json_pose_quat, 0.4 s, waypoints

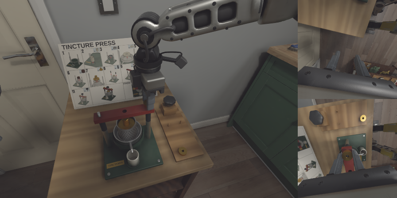R 430 -102 1008, 0 0 -100, -100 -9 0, 29. L 369 284 1017, 0 0 -100, -100 0 0, 44. Base. Camera 120 -21 1317, 71 -19 -68, -26 -97 0
{"right": {"position": [0.430, -0.102, 1.008], "rotation": [0.001, -0.738, 0.675, 0.002], "gripper": 0.029}, "left": {"position": [0.369, 0.284, 1.017], "rotation": [0.001, 0.707, -0.708, -0.002], "gripper": 0.044}, "base": [0.000, 0.000, 0.000]}

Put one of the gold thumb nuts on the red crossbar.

{"right": {"position": [0.429, -0.103, 1.007], "rotation": [-0.003, -0.666, 0.746, 0.000], "gripper": 0.041}, "left": {"position": [0.370, 0.284, 1.017], "rotation": [0.001, 0.706, -0.708, -0.003]}}
